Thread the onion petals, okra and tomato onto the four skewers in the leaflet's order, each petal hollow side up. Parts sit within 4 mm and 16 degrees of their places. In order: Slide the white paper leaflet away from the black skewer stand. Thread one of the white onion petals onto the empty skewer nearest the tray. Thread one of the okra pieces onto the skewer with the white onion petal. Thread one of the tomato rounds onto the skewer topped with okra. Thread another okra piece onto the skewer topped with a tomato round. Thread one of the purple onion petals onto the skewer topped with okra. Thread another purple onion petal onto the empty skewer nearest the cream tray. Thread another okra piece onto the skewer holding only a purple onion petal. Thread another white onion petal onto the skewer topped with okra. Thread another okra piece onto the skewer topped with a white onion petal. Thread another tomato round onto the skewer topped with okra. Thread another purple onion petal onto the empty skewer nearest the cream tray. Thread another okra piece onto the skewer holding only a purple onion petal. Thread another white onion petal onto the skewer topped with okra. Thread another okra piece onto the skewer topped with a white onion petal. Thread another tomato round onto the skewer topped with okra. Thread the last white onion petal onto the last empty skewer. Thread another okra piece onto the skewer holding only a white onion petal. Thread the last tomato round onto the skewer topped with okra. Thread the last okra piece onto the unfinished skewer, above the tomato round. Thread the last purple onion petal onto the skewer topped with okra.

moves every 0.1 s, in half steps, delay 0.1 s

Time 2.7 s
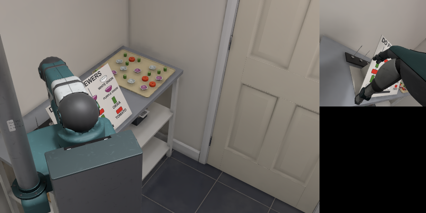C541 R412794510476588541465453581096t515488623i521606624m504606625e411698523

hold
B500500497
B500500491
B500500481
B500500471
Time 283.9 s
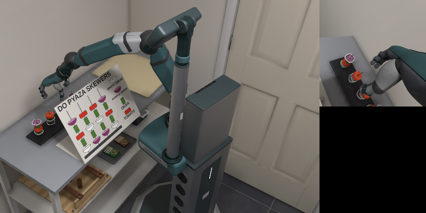C541 R387780583500600500401500514063t515508624i521586626m504585625e497695571

hold
hold
hold
R500500500
done
